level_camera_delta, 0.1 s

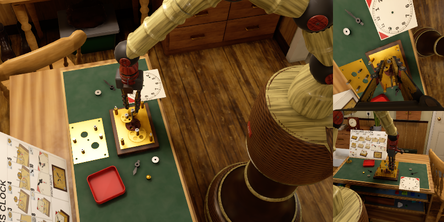R -104 1110 791, 0 100 -1, 100 0 -7, 25. Base. Camera 1220, 2 82 57, 100 -3 0

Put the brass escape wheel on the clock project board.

R500504500500500500500 B500500500
